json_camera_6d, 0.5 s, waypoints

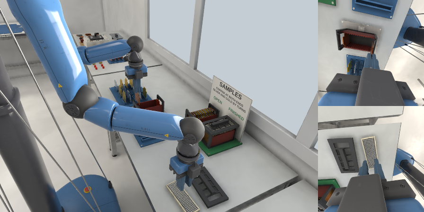R 83 254 709, -2 84 54, -86 27 -44, 20. L -109 -81 1064, -2 84 55, -91 22 -36, 2. Base. Camera 1478, 2 -84 -54
{"right": {"position": [0.083, 0.254, 0.709], "rotation": [0.515, 0.473, -0.715, -0.857, 0.267, -0.441], "gripper": 0.020}, "left": {"position": [-0.109, -0.081, 1.064], "rotation": [0.419, 0.504, -0.755, -0.908, 0.216, -0.360], "gripper": 0.002}, "base": [0.000, 0.000, 0.000]}

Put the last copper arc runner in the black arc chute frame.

{"right": {"position": [0.082, 0.254, 0.708], "rotation": [0.515, 0.473, -0.715, -0.857, 0.268, -0.441], "gripper": 0.021}, "left": {"position": [-0.105, -0.064, 1.066], "rotation": [0.428, 0.495, -0.756, -0.904, 0.214, -0.370], "gripper": 0.000}, "base": [0.000, 0.000, 0.000]}
